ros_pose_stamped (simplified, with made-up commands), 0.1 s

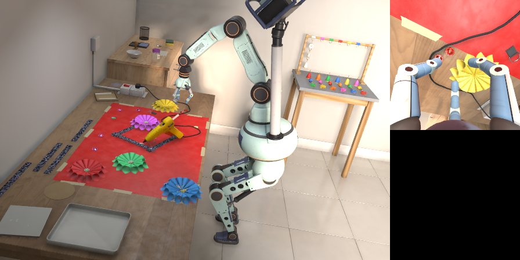R 417 -113 824, 2 1 -100, 100 -6 2, 59, tips 0 -37 146, 32 19 147, -33 19 147. Base. Camera 225 2013 1722, 3 -89 -45, -99 -10 13
pose: {position: {x: 0.4171, y: -0.1131, z: 0.8238}, orientation: {x: 0.728, y: 0.686, z: 0.010, w: 0.004}}
gripper: {position: 0.0589}
thumb: {thumb_x: 0.0000, thumb_y: -0.0374, thumb_z: 0.1462}
index: {index_x: 0.0321, index_y: 0.0186, index_z: 0.1466}
middle: {middle_x: -0.0327, middle_y: 0.0189, middle_z: 0.1466}
base: {forward: 0.0000, left: 0.0000, turn_left: 0.000}

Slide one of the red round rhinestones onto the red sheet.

pose: {position: {x: 0.3986, y: -0.1052, z: 0.8246}, orientation: {x: 0.709, y: 0.705, z: 0.003, w: 0.004}}
gripper: {position: 0.0585}
thumb: {thumb_x: 0.0000, thumb_y: -0.0373, thumb_z: 0.1462}
index: {index_x: 0.0319, index_y: 0.0186, index_z: 0.1466}
middle: {middle_x: -0.0328, middle_y: 0.0189, middle_z: 0.1464}
base: {forward: 0.0000, left: -0.0002, turn_left: 0.000}
